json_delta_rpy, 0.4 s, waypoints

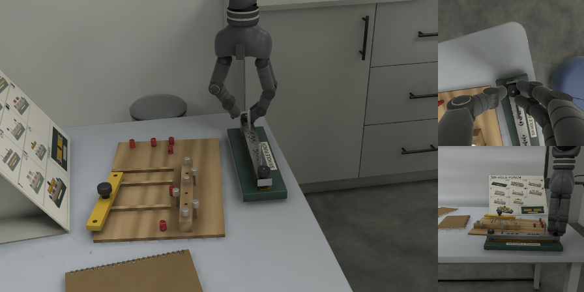R 743 -99 69, 0 0 -100, -100 -9 0, 15, tips 0 -19 176, 15 19 179, -15 18 178. Camera 504 907 553, 25 -84 -48, -96 -26 -3

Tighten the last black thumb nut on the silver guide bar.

{"arm": {"position": {"x": 0.1, "y": 0.2, "z": 2.5}, "rotation": {"roll": 0.0, "pitch": -0.3, "yaw": 12.0}, "grip": 0.16, "thumb": {"thumb_x": 0.0, "thumb_y": -5.0, "thumb_z": 0.0}, "index": {"index_x": 0.0, "index_y": 4.1, "index_z": -0.9}, "middle": {"middle_x": 0.0, "middle_y": 3.9, "middle_z": -1.3}}}
